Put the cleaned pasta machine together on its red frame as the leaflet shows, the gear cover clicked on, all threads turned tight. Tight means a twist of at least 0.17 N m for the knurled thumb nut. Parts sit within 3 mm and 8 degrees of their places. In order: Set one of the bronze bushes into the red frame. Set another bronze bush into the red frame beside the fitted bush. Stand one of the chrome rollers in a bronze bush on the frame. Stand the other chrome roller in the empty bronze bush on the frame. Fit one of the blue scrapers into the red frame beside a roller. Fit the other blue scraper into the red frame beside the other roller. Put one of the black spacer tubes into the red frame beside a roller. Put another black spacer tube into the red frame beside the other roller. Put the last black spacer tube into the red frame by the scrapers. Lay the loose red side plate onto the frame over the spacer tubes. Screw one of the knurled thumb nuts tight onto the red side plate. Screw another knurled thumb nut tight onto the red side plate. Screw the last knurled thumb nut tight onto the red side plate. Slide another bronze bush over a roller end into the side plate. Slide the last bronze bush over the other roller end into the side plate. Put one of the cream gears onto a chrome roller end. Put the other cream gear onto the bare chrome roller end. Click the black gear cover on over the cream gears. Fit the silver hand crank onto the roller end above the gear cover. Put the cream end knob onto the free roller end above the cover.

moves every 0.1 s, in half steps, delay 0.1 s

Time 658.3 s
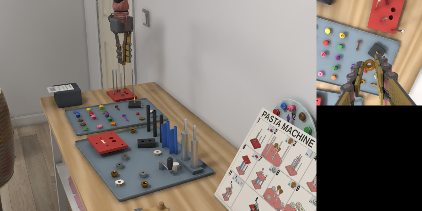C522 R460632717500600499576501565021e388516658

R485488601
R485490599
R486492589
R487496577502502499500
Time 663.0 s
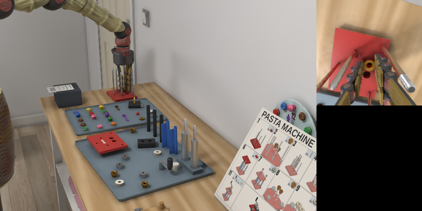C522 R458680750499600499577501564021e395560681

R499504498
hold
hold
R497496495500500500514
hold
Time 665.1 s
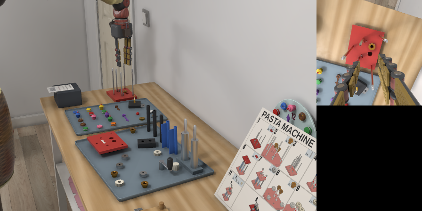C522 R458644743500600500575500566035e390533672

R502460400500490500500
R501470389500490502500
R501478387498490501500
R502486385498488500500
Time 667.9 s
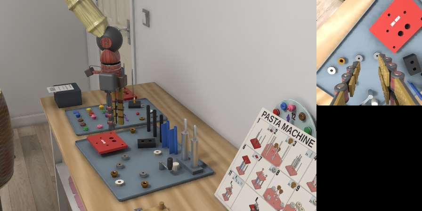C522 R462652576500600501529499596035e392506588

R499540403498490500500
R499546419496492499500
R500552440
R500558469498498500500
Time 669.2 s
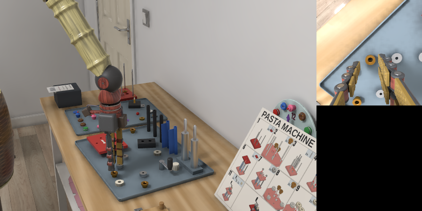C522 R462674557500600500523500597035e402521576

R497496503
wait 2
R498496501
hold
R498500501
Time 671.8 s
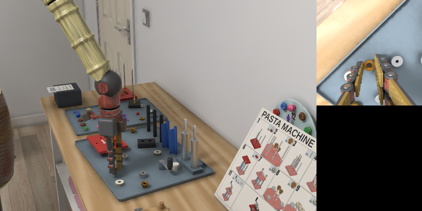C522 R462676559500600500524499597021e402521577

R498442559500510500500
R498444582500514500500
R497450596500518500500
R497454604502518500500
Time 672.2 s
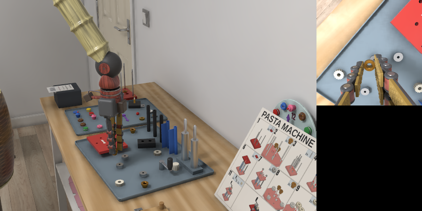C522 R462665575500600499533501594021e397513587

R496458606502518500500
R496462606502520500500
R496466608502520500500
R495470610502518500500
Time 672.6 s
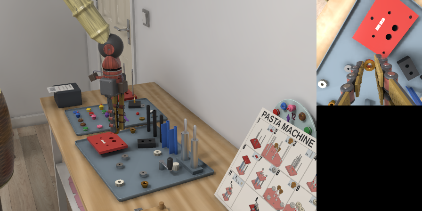C522 R462657598500600499546501589021e393507600

R495472610502520500500
R497472611502520500500
R497472611502520500500
R497474611502520500500
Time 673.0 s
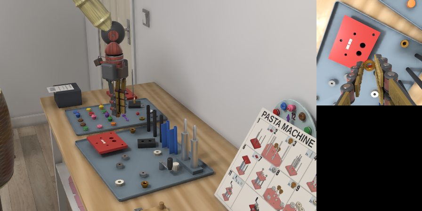C522 R461652618500600499557501582021e391505609

R497476611502520500500
R495478610502520500500
R497478613502520499500
R497478613502520499500
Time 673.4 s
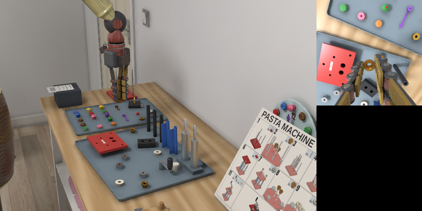C522 R461647645500600498570501571021e389504623

R497478611502520500500
R497480611504520501500
R497482611502520500500
R497482611502518500500
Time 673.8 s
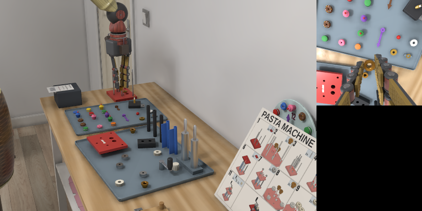C522 R461644666500600499579501561021e388506631

R497482611502518500500
R497482611502520499500
R496484608502520499500
R496484608502520500500
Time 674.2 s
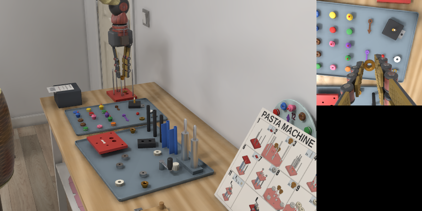C522 R461641693500600499588501547021e388511645

R498486609502520500500
R499488611502520500500
R498490609502520499500
R498490609502520499500
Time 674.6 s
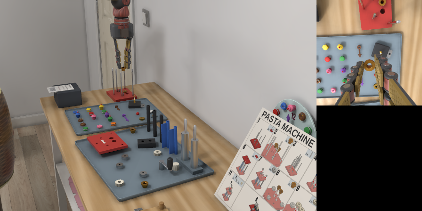C522 R460639718499600498594501534021e389519658

R499490603502518499500
R499494595502518500500
R499498580502516500500
R499502562502512500500
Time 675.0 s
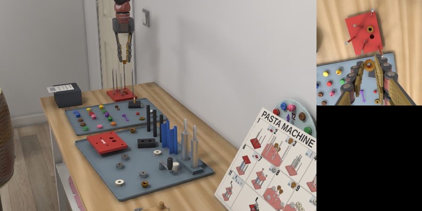C522 R460638739499600498598501521021e391530670

R499514537502506499500
R499532514502504499500
R500554502
R499574498
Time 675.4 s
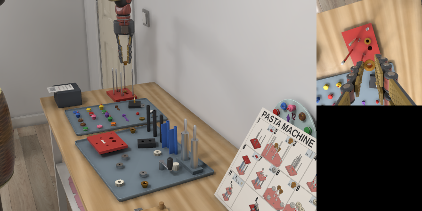C522 R460645744499600499599501517021e392537674

R499592498
R499600498
R500592498
R501574496
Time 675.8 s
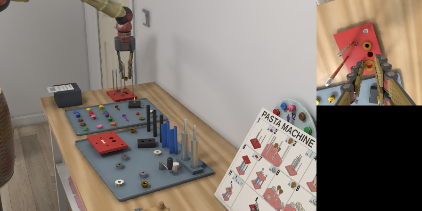C522 R460667745499600499599501517021e395549677

R499552496
R497536495
R499518498
hold
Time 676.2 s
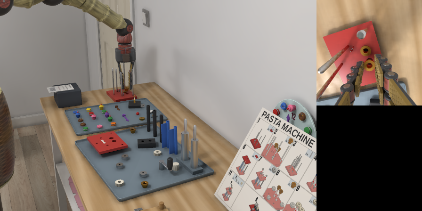C522 R460676744499600499599501517021e396555678

hold
R499494496
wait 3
R500494494
hold
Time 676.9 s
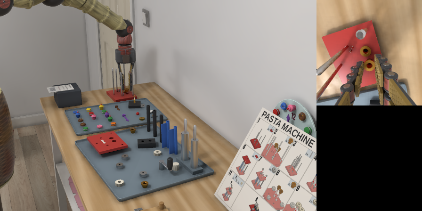C522 R460676744499600499599501517021e396555678

hold
hold
hold
R499498496
R499502496
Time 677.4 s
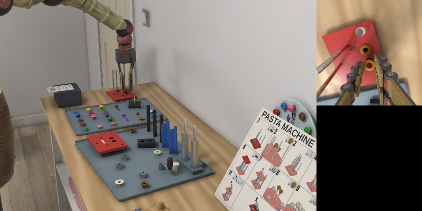C522 R461676744499600499599501517021e396554678

R499506496
R499508496
R499506496
R499506498
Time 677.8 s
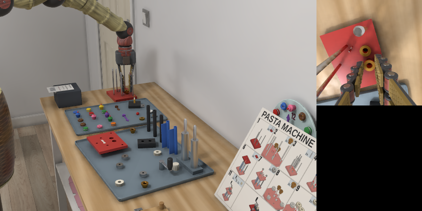C522 R461678744499600499599501517021e397556678

R499506498
R499506498
R499506496
R499506496
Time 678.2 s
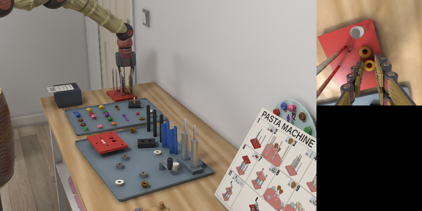C522 R461680744499600499599501517021e397558678

R499504496
hold
hold
R499500498500500500516
hold
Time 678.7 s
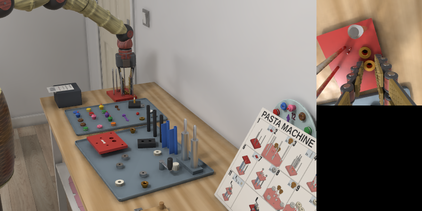C522 R461681744499600499599501517021e397558678

hold
hold
hold
hold
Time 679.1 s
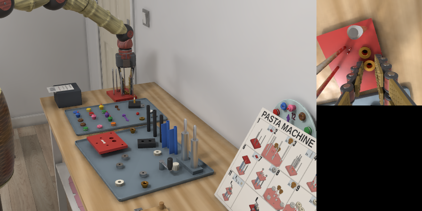C522 R461681744499600499599501517024e397559678

hold
hold
R497490495
R497474495
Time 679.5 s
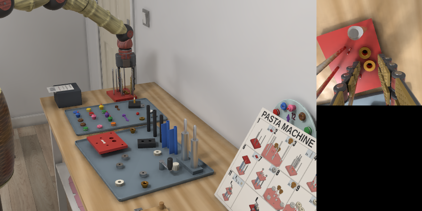C522 R461681744499600499599501517037e397558678

R499450498
R499428498
R499408496
R497394495
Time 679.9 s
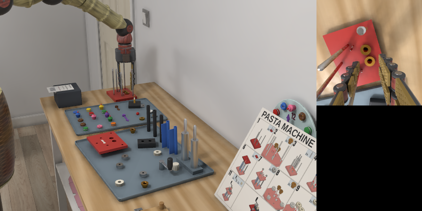C522 R460670744500600499599501517037e395548676

R499390498
R499396498
R499412496
R501428494
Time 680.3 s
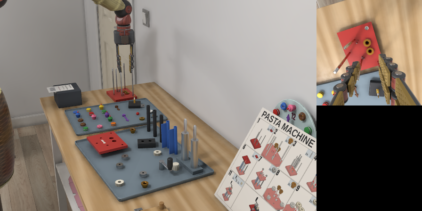C522 R460651744500600499599500517037e393539674

R504448483
R511464464500498500500
R519474441500496500500
R527478418
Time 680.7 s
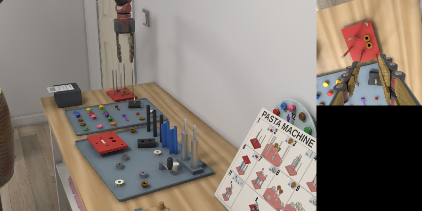C522 R462640741500600499598500518037e391532670

R532480405500496500500
R536480396500496500500
R537484394500496500500
R537484392500496500500
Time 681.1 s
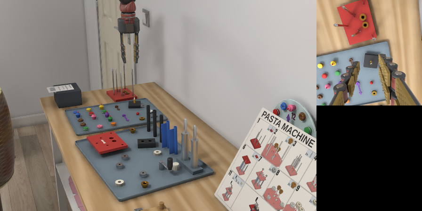C522 R469635719500600500598500521037e394521657

R537488392498496500500
R537488392498496500500
R537490392498496500500
R538490390498496500500
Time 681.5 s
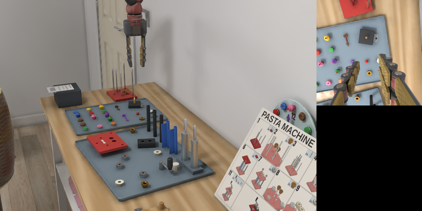C522 R478633696500600500597500524037e397516645

R538492390500496500500
R537490392500496500500
R537492392498496500500
R537492392498496500500
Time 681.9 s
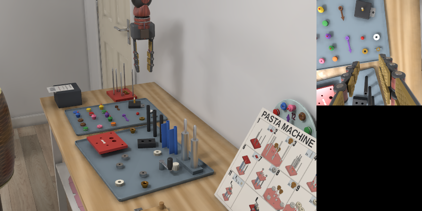C522 R486632673500600500596500527037e400514634

R537494394498496500500
R537492394498496500500
R535494393498496500500
R535494393500496500500
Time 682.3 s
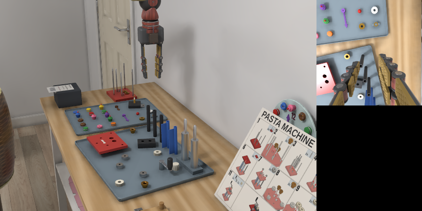C522 R494632653500600500596500529037e403514626

R535496393500496500500
R537496394499494498500
R534498395
R534496395498496500500
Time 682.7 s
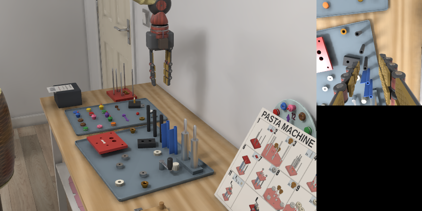C522 R502631630499600501594500533037e407516615

R534498395498496500500
R537498394499496498500
R534500395498496500500
R534502395498496500500
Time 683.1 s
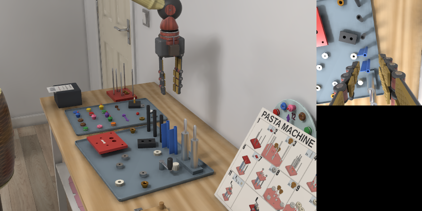C522 R511632604500600500593500536037e414523601

R532502403499496498500
R528506414500496498500
R521506433
R514514452498498500500
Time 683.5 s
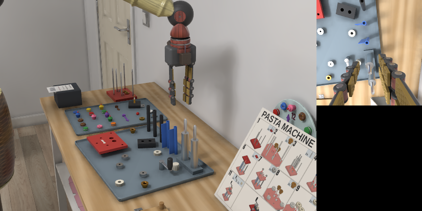C522 R519633584500600501592500539037e419531592

R507518473
R500522490
R496518499
hold
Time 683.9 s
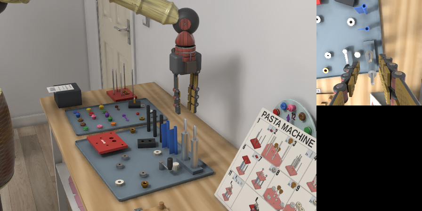C522 R521638579499600500592500539037e421534590

hold
hold
hold
hold
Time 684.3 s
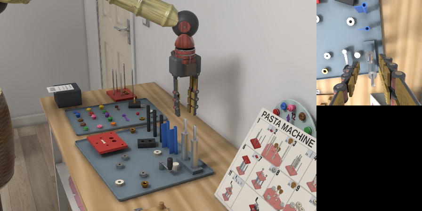C522 R520639579500600500592500539037e421535590

R495498505
hold
hold
hold
